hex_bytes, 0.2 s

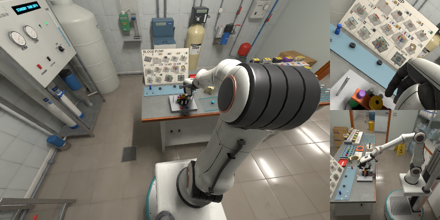R 163 586 628, 0 100 6, -12 -6 99, 16, tips 25 40 155, 24 94 156, 9 62 105, -14 57 94, -31 56 85. Base. Camera 671, 0 77 64, 100 0 0

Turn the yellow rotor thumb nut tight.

9047E47FD800800800E2A800800800800800800800800800800800800800800800800800800
